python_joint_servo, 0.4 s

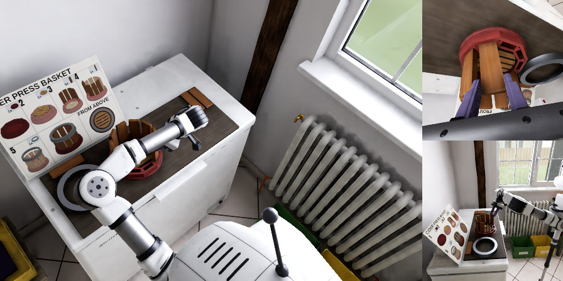R joints -25 117 88 108 91 102 55, 718 -170 150, 41 36 -84, -70 72 -3, 37. Torso joints 569. Base. Camera 109 158 1167, 42 -40 -82, -57 -82 11
arm.servo_j([-0.431, 2.042, 1.542, 1.883, 1.595, 1.774, 0.952])
arm.gripper.move(0.037)
torso.move(0.569)
base.move(0.000, 0.000, 0.000)

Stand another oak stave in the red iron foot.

arm.servo_j([-0.415, 2.027, 1.572, 1.884, 1.607, 1.768, 0.942])
arm.gripper.move(0.047)
